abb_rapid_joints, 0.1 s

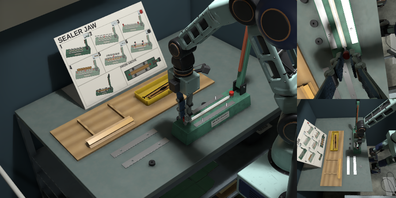R joints -29 20 -21 119 10 42 91, 431 70 100, 0 0 -100, -100 0 0, 17. Torso joints 373. Base. Camera -523 875 1151, 65 -45 -61, -61 -79 -8
MoveAbsJ [-28.6,19.8,-21.4,119.5,10.3,42.3,90.5], vmax, fine, tool0;
g_MoveTo 16.7;
Set_torso [372.9];
Set_base [0.0,0.0,0.0];

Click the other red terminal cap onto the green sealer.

MoveAbsJ [-28.4,20.3,-21.1,119.8,10.6,41.5,90.1], vmax, fine, tool0;
g_MoveTo 9.0;
Set_base [0.1,-0.1,0.0];
